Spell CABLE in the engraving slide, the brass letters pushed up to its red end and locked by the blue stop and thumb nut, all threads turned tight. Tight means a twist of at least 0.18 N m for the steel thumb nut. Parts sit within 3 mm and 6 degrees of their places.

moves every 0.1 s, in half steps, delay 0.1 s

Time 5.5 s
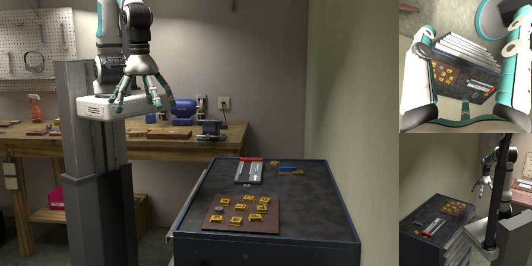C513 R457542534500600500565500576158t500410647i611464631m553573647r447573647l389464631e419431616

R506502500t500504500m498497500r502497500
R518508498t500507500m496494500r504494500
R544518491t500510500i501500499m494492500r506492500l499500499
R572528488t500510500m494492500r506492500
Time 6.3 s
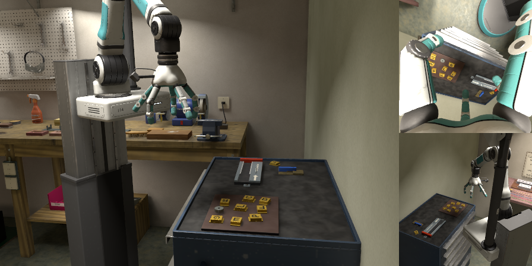C513 R483552530499600500565501576125t500427647i613463629m541556647r459556647l387463629e433437601

R604544483t500507500m494491500r506491500
R602546484t500508500m493491500r507491500
R600552485t500508500m493491500r507491500
R598558483t500508500m493491500r507491500
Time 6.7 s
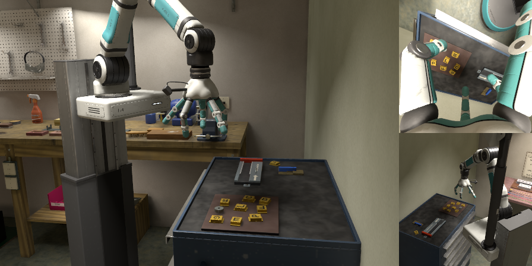C513 R503561527499600500565501576104t500435647i613463629m534547647r466547647l387463629e444443592

R592566485t500508500m493491500r507491500
R588570485t500508500m493491500r507491500
R580572485t500508500m493491500r507491500
R572572488t500509500m493490500r507490500
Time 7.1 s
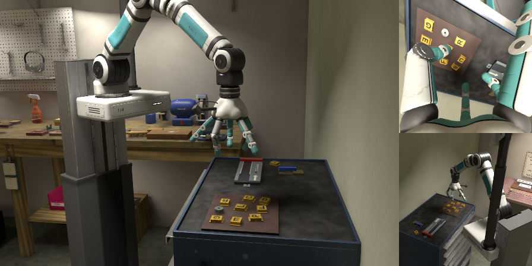C513 R526577523499600500565500576076t500447647i613463629m525535647r475535647l387463629e463461582

R554560490t500510500m493490500r507490500
R533540493t500511499m497495499r504495499
R513520495t500511499m497495499r503495499
R502506499t500511500m497496500r503496500
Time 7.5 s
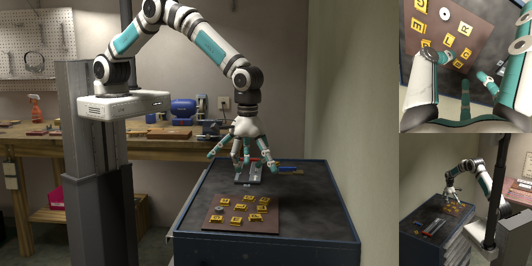C513 R535587521499600500565500576054t500460646i613463629m519526647r481526647l387463629e469470578

Rt500511500r502497500
Rt500504499i499500501m497496499r503496499l501500501
Rt500514494i495502504m491487494r509488494l505502504
Rt500502500i500500501m500500499r500500501l500500501
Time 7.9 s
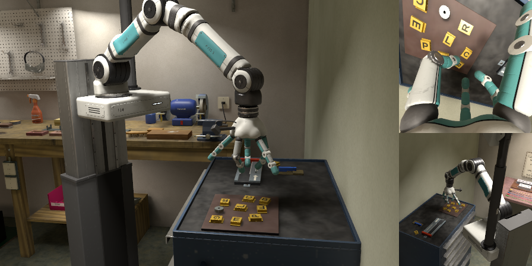C513 R535588521500600500565500576035t500472645i612464630m514519645r486520645l388464630e469470578

Rt500504499i500500501m498498499r502497499l500500501
Rt500496503i503499498m504506503r496506503l497499498
Rm503504502r497504501
hold
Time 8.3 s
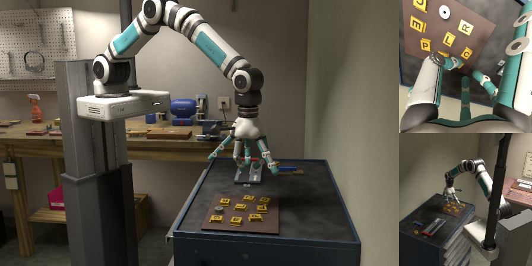C513 R535588521500600500565500576037t500472646i612463630m515521646r485521646l388463630e469470578

hold
R496496499
hold
hold
R496498501
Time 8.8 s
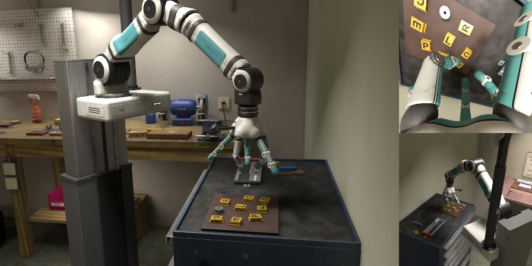C513 R534587521500600500565500576040t500471646i613463629m516523646r483523646l387463629e469470578

hold
R496500501500498500500
R498508501500494500500
R499522503500486500500
R499542504500474500500
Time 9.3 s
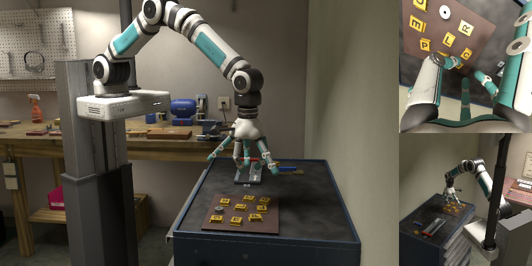C513 R534590522500600500561500579041t500471646i613463629m516523646r483523646l387463629e470471578

R500558506500464500500
R500568506499462498500
R500564506499468498500
R498548505500480500500
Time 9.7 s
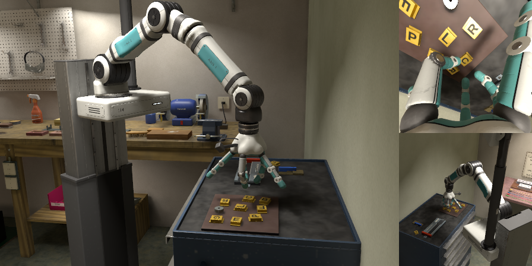C513 R535603523500600500539500592041t500471646i613463629m516523646r483523646l387463629e473478576

R497530503500490500500
R498514501
R497502499
hold
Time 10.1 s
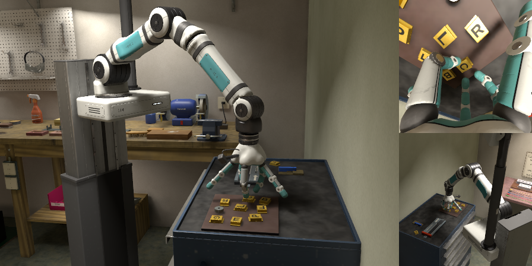C513 R535608523500600500535500594041t500471646i613463629m516523646r483523646l387463629e475481575

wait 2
R498508501500502500500
R500516500
R498520501
R497518499
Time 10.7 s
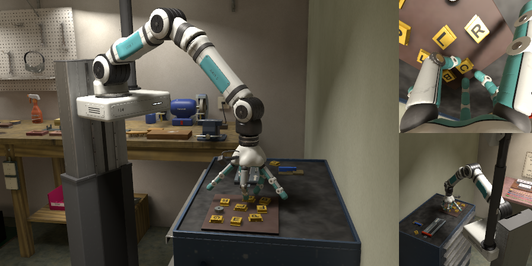C513 R535610523500600500536500593041t500471646i613463629m516523646r483523646l387463629e475483574

R496510499
hold
hold
R498500501t500503500m498498500r502498500
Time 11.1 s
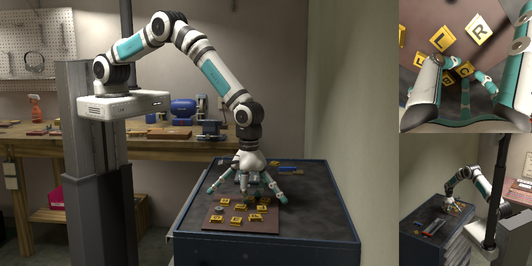C513 R535612523500600500536500593041t500471646i613463629m516523646r483523646l387463629e476484574

Rt500507500m496495500r504495500
Rt500505500m497496500r505492500
Rt500505500m497496500r503496500
Rt500505500m497496500r503496500
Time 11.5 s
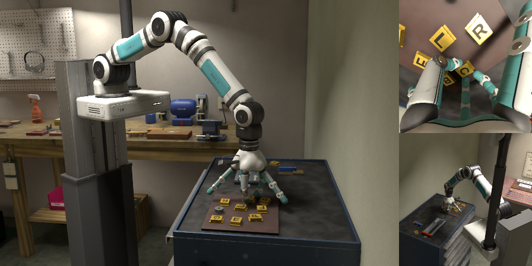C513 R535612523500600500536500593029t500477647i613463629m513519647r487518647l387463629e476484574

R496502499t500506498m497496498r503496498
Rt500518489i497501502m491487491r510486491l503501502
R496500501t500527480i494502505m485479483r515478483l506502505
R498486501i494502505m487480485l506502505
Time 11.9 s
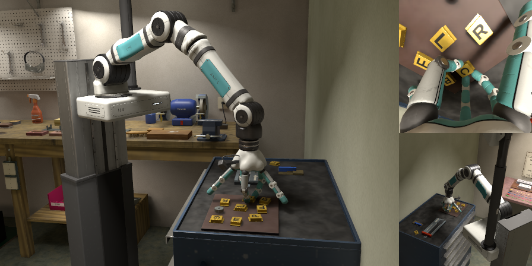C513 R535612523500600500536500593024t500480646i611464631m511517646r489516646l389464631e476484574

R498470501500502500500t500528480i494502505m487478484r514477483l506502505
R498458505499510498500t500528480i494502505r514476482l506502505
R498456511499522498500i494502504m487477483l506502504
R497466522500546500500i494502504r513476482l506502504
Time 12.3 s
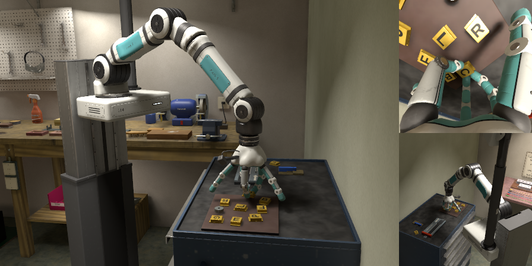C513 R535608523500600500539500592022t500481645i604466636m510517645r490516645l396466636e475481575

R497478535501570502500i494502504l506502504
R498488543500588500500i493502504l507502504
R497494547500596500500i493502504m488477484l507502504
R495496548500600500500i494502503r512475482l506502503
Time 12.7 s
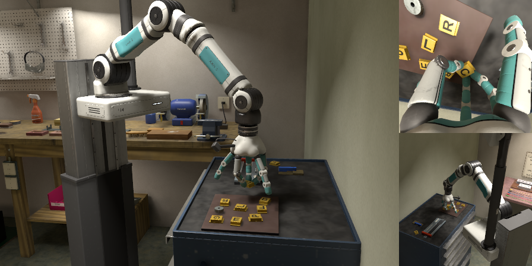C513 R535603530500600499576500565022t500481645i597469641m510517645r490516645l403468641e474475579

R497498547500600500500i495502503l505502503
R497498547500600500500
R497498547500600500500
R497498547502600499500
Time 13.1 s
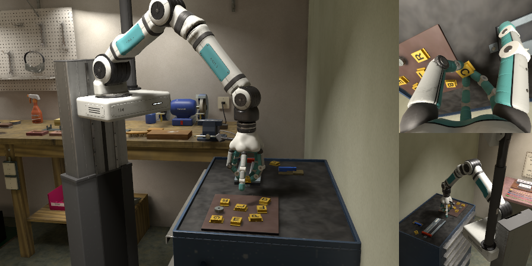C513 R535603540500600499600500497022t500481645i590471645m510517645r490516645l410471645e474470584

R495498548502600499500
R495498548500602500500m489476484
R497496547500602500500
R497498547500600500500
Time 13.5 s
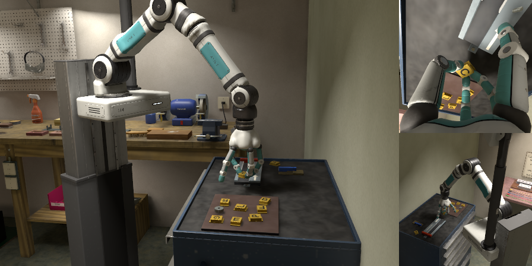C513 R535603552500600500565500424018t500482644i590471645m507515644r493515644l410471645e475466590

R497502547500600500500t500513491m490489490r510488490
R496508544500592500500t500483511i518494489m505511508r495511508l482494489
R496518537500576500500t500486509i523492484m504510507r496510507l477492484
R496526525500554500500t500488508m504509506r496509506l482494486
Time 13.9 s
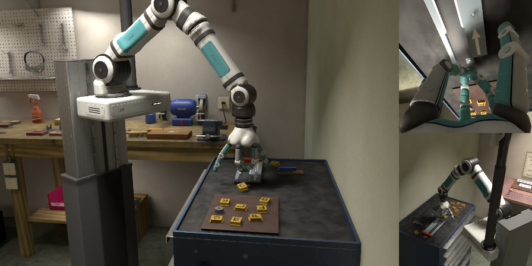C513 R535604562499600500501500400006t500489642i599468640m508508643r493508643l401468640e476465594

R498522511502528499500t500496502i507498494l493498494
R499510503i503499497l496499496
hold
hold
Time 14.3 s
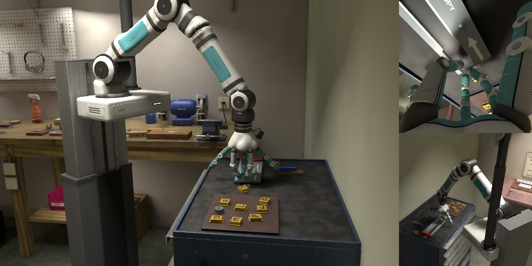C513 R535608564500600501483501402020t500482646i611464630m511514647r490514647l388464630e477467594

R497486497500504500500t500498500m501502500r498502500
R496474493500514500500t500494500m503505500r496505500
R495472479500534500500t500491500m505508500r494508500
R492476465501558502500m505507500
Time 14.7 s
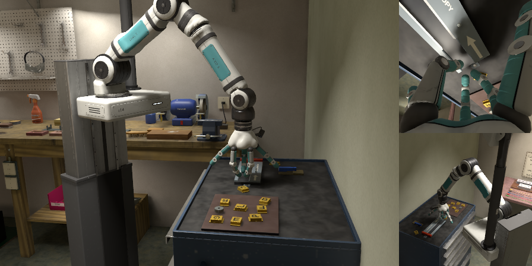C513 R535606564500600501478501402024t500479646i612463629m512516646r488516647l387463629e476465594

R490486453501582504500
R489498444501594504500
R491510448501586502500
R492518458501570502500
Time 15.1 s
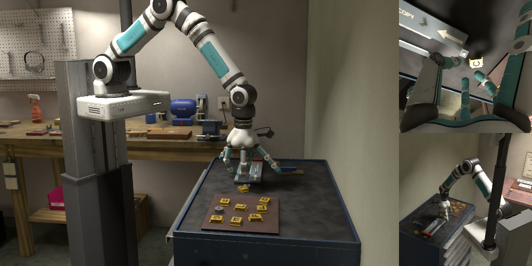C513 R534603554498600502431500428040t500472646i612463629m516523646r484522647l387463629e475466590

R493524475500546500500
R495524487500522500500
R495516498500508500500
hold
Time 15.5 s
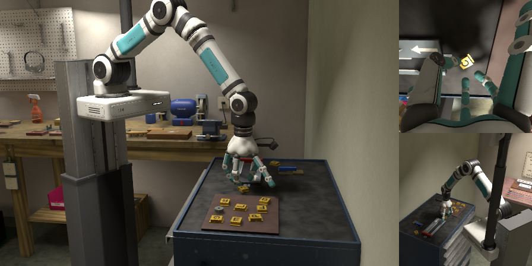C513 R533608548498600504409500458040t500472646i612463629m517523646r484523647l387463629e476472585

hold
hold
hold
R498508501
R500520500
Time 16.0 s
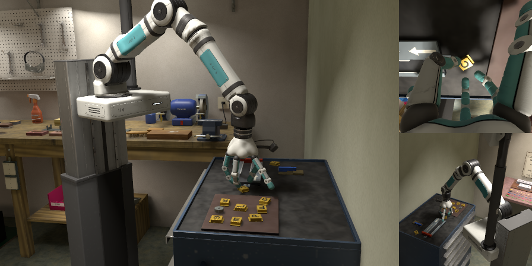C513 R533609548498600503409500459040t500472646i612463629m517523646r483523647l387463629e476472585

R498526501500502500500
R498522501
R496512501
hold
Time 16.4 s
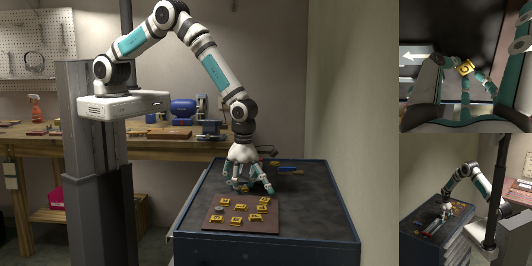C513 R533614548498600503409500459040t500472646i612463629m517523646r483523647l387463629e478475584

hold
R497500499t500503500m498498500r502497500
Rt500506500m496495500r503496500
Rt500507501m495492501r503496500
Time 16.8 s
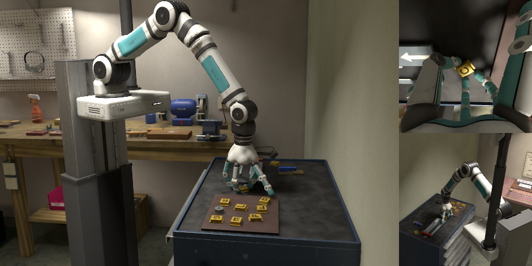C513 R533614548498600503409500459035t500475646i612463629m515521646r485521647l387463629e478475584

Rt500504500m498496500r503496499
Rt500504500m497496500r503496500
Rt500507496i499500501m497495497r504495497l501500501
Rt500519489i495502504m490486491r510486491l504501503
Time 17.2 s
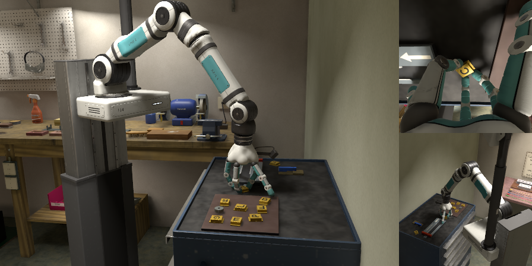C513 R533614548498600503409500459027t500479647i612463629m512517647r487518647l387463629e478475584

R498498501t500529480i494502505m485478483r515479484l506502505
R498482501t500529480i494502505m485478483r514478484l506502505
R498464501500498500500t500529478i494502505m486477482r514478483l506502505
R496452501499492498500t500530478i494502505r513477483l506502505
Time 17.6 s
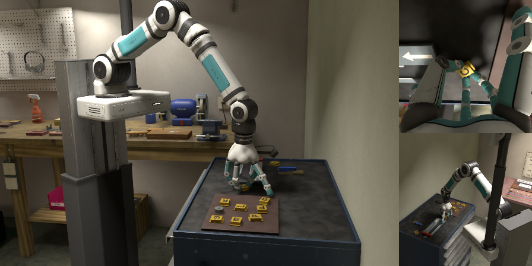C513 R533612548498600503409500459022t500481645i606465635m510516645r490517645l393465634e477475584

R497452503500480500500i494502504m487476483l506502504
R498460507500452500500t500529479i494502504l506502504
R499474511500424500500i494502504l506502504
R499488515500402500500i493502504l507502504
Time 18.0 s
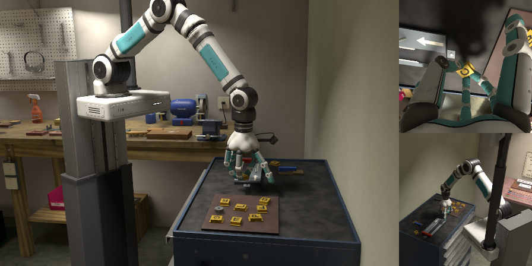C513 R533603550498600502427500431022t500481645i598468641m510517645r490517645l401468640e475468587

R499494515502392499500r512476483l507502504
R499496515502388499500i496501502m488476483l506502503
R500498517500386500500i496501502l505502503
R500498517500386500500
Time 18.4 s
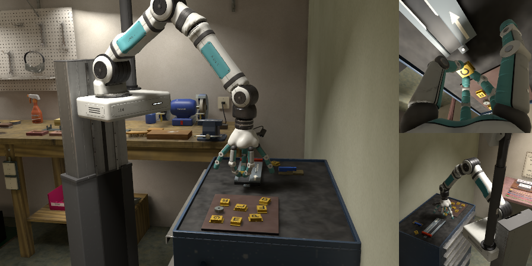C513 R534603552497600501490500401022t500481645i593470643m510517645r490517645l408470643e475467589

R500498517500388500500
R499498515500388500500
R500498517500386500500
R500498517502388499500i499501500m489475483r511476483l501500500
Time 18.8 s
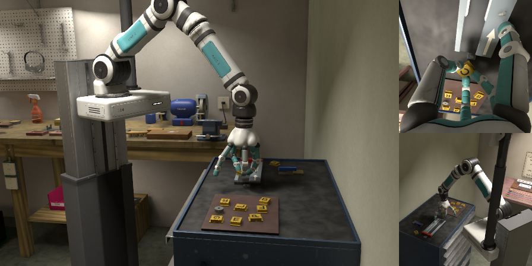C513 R534603557497600497574500433022t500481645i590470645m510516645r490517645l410471645e475465592

R499496515502392499500
R499498515500392500500
R499498515500392500500
R499498515500394500500
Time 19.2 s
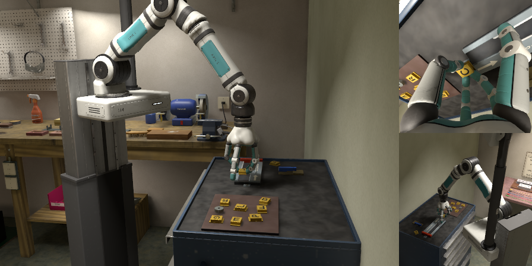C513 R535603560500600496600500507022t500481645i589471645m510516645r490516645l411471645e475464594

R499496515502396499500
R499498515502396499500m489474483r510475483
R499500515500396500500
R498506513499400498500
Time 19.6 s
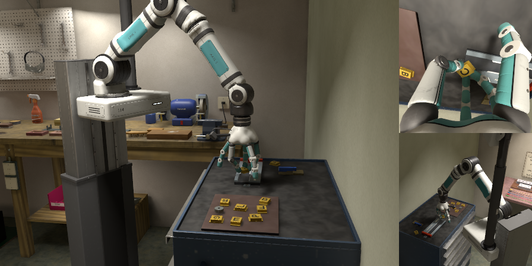C513 R535603563502600498567500574022t500481645i589471645m510516645r489516645l411471645e475463595

R498514513499408498500
R497524510500428500500
R498530505500458500500
R498524501500482500500
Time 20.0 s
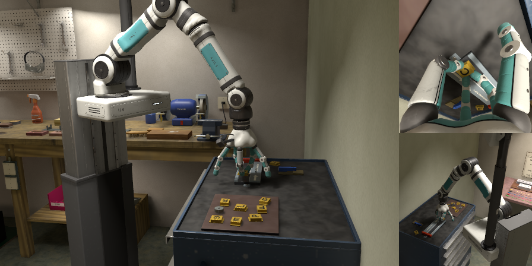C513 R536607565503600499523500597022t500481645i589471645m510516645r489516645l411471645e476464595

R496512501m490474482r510475483
hold
hold
hold
